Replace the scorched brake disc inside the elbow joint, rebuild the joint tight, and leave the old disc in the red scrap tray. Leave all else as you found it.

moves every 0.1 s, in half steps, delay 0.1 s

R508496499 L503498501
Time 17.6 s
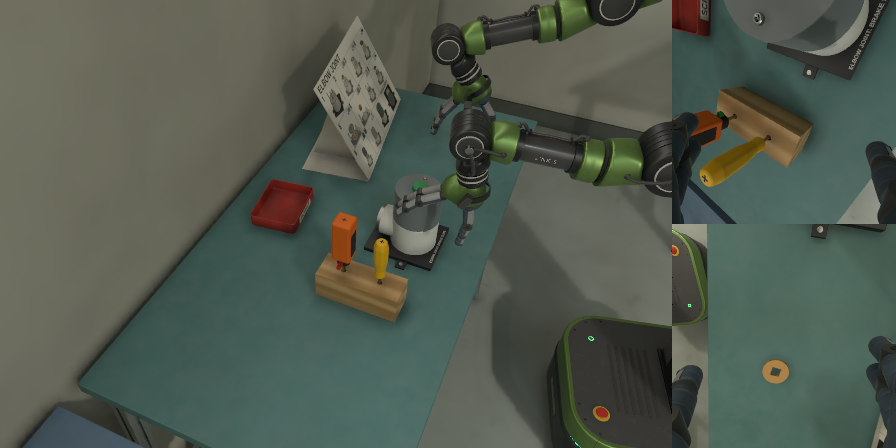C544 R580717553500600500402500519126t500425646i512574647m488574647e644630552 L549716469453588509586548484126t500575645i512426647m488426647e646659451

R508490499e500488500 L503492501
R509476501e498478501 L502478499e494474500
R511458500e504476501 L504460499e494460500
R511442500e503458501 L504446499e494448500
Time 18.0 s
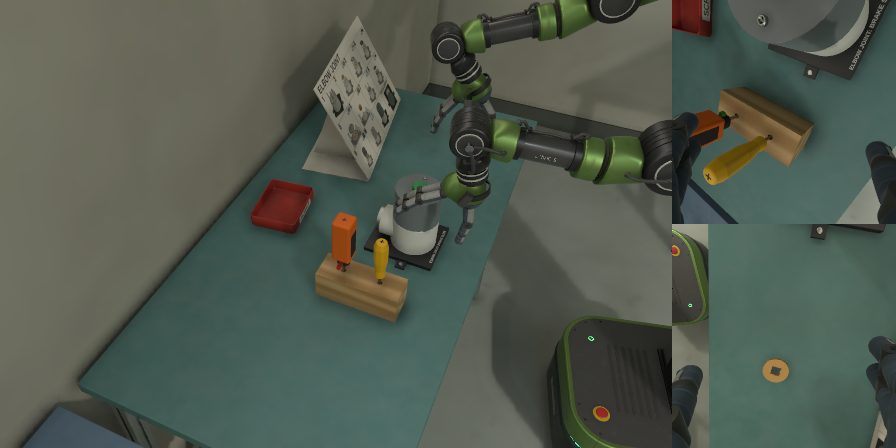C544 R579714553500600500402500519126t500425646i512574647m488574647e644628552 L549713469453588509586548484126t500575645i512426647m488426647e646657451

R511438500e500448500 L504442501e494442502
R511444500e498442501 L504446501e494440502
R511460500e494442500 L503462501e494452502
Re494462500
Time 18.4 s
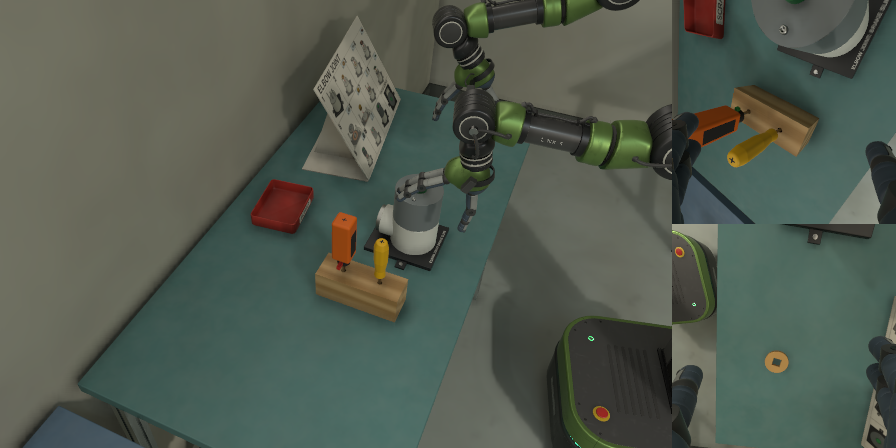C544 R580705553500600500402500519126t500425646i512574647m488574647e644620552 L549704469453588509586548484126t500575645i512426647m488426647e646648451

R508490499
hold
L502496499
hold
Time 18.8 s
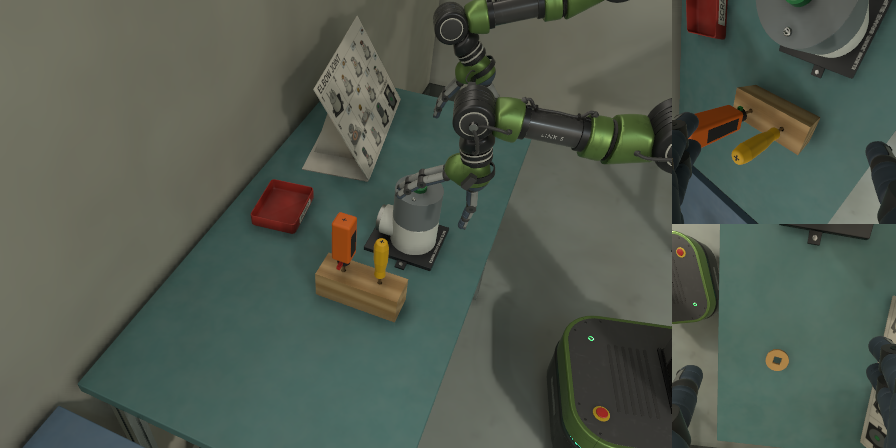C544 R580704553500600500402500519126t500425646i512574647m488574647e644618552 L549704469453588509586548484126t500575645i512426647m488426647e646647451

hold
R502498499500486506500t500503500i500497500m500497500 L487464481502496512500
R493500498502472512500t500512500i500489500m500489500 L469432462504492522500
R488500496504462516500i500488500m500488500 L458404447505490530500
R487498494505458515500t500511499i500489499m500489499 L460398442505490530500
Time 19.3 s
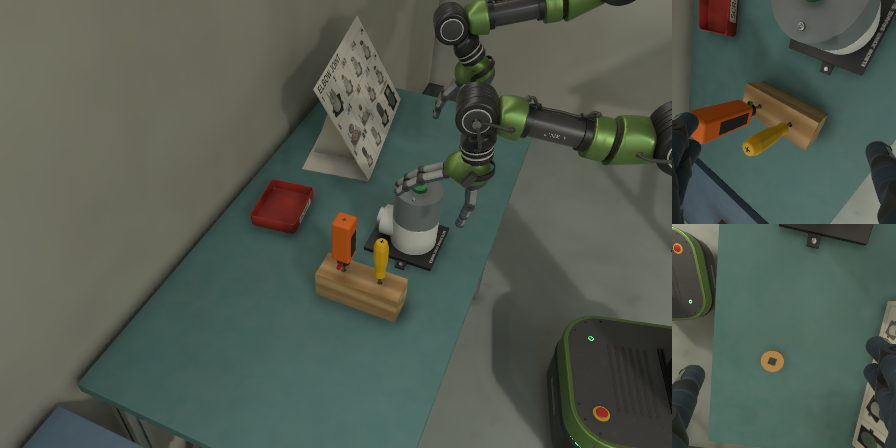C544 R578705553496600500400496509117t500432646i512566647m488566647e646622551 L545697466446584509583554487126t500575645i512426647m488426647e647648449

R489496493505458513500t500510499i500490499m500490499 L465394438503488533500
R490494495507458512500t500511500i500489500m500489500 L473392437503488533500
R493492498508458510500t500512500i500488500m500488500 L479392437503488533500
R493490498508456510500t500513500i500487500m500487500 L486390439503490531500
